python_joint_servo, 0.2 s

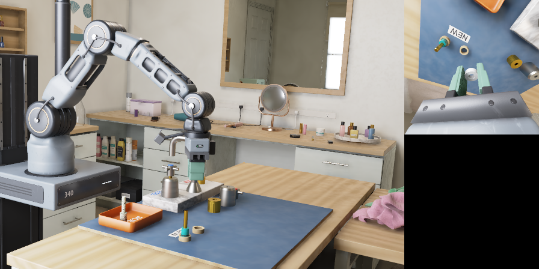R joints -5 32 94 0 54 -33, 549 44 162, 0 0 -100, -61 79 0, 24. Torso joints 524. Base. Camera 1169 -1075 470, -47 87 -15, 87 48 5
arm.servo_j([-0.089, 0.550, 1.637, 0.002, 0.949, -0.570])
arm.gripper.move(0.024)
torso.move(0.524)
base.move(0.000, 0.000, 0.000)

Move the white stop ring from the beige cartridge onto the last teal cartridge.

arm.servo_j([0.003, 0.615, 1.606, -0.002, 0.912, -0.659])
arm.gripper.move(0.019)
